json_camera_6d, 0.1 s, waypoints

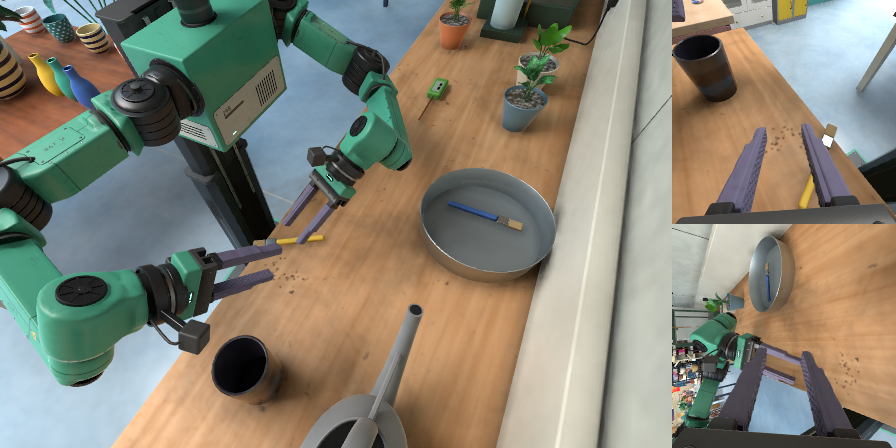R -101 59 507, 67 -14 73, -34 82 46, 40. L -79 10 671, -62 72 32, -58 -69 44, 40. Camera 1584, -8 -57 -82
{"right": {"position": [-0.101, 0.059, 0.507], "rotation": [0.662, 0.557, -0.502, -0.338, 0.819, 0.463], "gripper": 0.040}, "left": {"position": [-0.079, 0.010, 0.671], "rotation": [-0.532, -0.085, -0.842, -0.582, -0.686, 0.437], "gripper": 0.040}}

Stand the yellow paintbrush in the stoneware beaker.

{"right": {"position": [-0.101, 0.059, 0.507], "rotation": [0.663, 0.554, -0.504, -0.337, 0.822, 0.460], "gripper": 0.040}, "left": {"position": [-0.078, 0.006, 0.691], "rotation": [-0.668, -0.139, -0.731, -0.409, -0.753, 0.516], "gripper": 0.040}}
